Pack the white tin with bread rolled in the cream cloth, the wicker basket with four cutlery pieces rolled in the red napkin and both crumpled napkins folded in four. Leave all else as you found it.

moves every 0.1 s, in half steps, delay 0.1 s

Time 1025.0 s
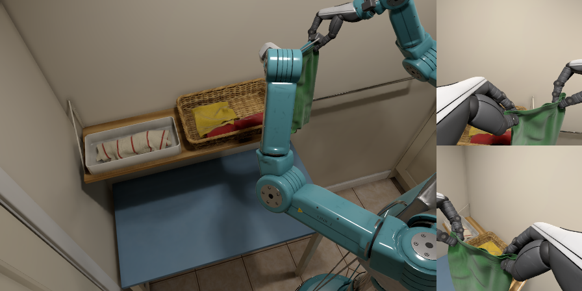C552 R558642446460587472443501582000t515544622i522553625m506553625e639656439 L534642429555574538557500418000t516457623i521446625m503452622e520670353

B533558440
B533557441
B531554444
B528550448
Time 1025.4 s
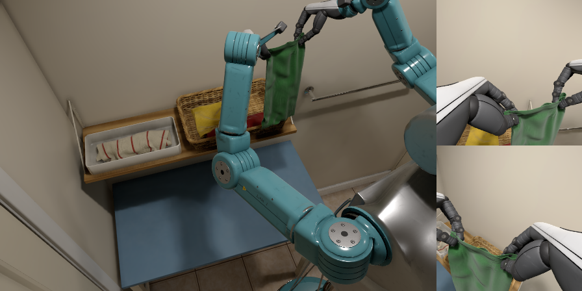C552 R551642454456587478456501590000t515544622i522553625m506553625e629656433 L525642441561574529544500410000t516457623i521446625m503452622e496670370

B525545454
B522539460
B517532467
B513524475
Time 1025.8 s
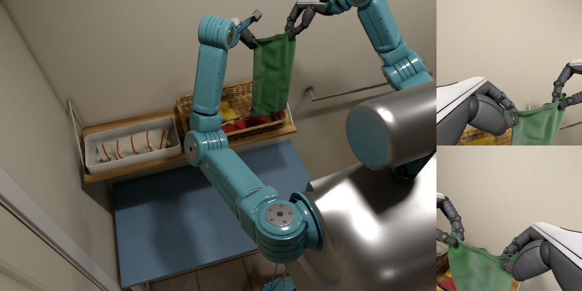C552 R546643461454587484469501595000t515544622i522553625m506553625e621656430 L518643452564574521531500405000t516457623i521446625m503451622e482670384

B508515484
B504507493
hold
hold
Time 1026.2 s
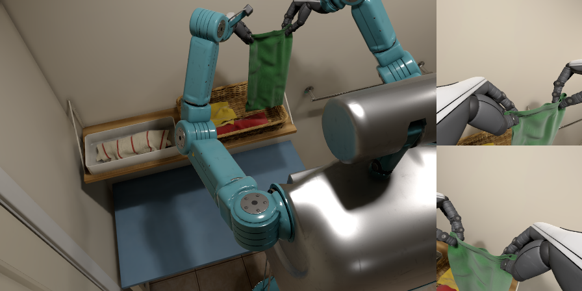C552 R545643463453587486473501596000t515544622i522553625m506553625e620656430 L517642455565574518527500404000t516457623i521446625m503451622e479670388

hold
hold
hold
hold
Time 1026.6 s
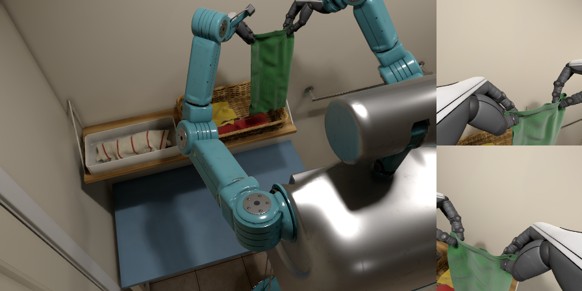C552 R546642463453587486473501596000t515544622i522553625m506553625e620656430 L518642455565574518527500404000t516457623i521446625m503451622e479670388

hold
hold
hold
hold
